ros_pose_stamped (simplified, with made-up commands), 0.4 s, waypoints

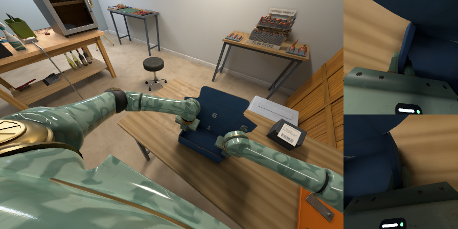R 460 -95 19, 37 -3 -93, -7 -100 1, 9. L 466 125 33, 15 4 -99, -3 -100 -5, 13. Base. Camera 124 36 592, 56 29 -78, 46 -89 0
right_pose: {position: {x: 0.4597, y: -0.0951, z: 0.0192}, orientation: {x: 0.982, y: -0.032, z: 0.186, w: 0.010}}
right_gripper: {position: 0.0093}
left_pose: {position: {x: 0.4665, y: 0.1248, z: 0.0332}, orientation: {x: -0.997, y: 0.019, z: -0.077, w: 0.023}}
left_gripper: {position: 0.0127}
base: {forward: 0.0000, left: 0.0000, turn_left: 0.000}

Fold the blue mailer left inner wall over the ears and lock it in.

right_pose: {position: {x: 0.4604, y: -0.0934, z: 0.0136}, orientation: {x: 0.981, y: -0.032, z: 0.191, w: 0.010}}
right_gripper: {position: 0.0080}
left_pose: {position: {x: 0.4661, y: 0.1251, z: 0.0312}, orientation: {x: -0.997, y: 0.019, z: -0.071, w: 0.002}}
left_gripper: {position: 0.0080}
base: {forward: 0.0000, left: -0.0001, turn_left: 0.000}
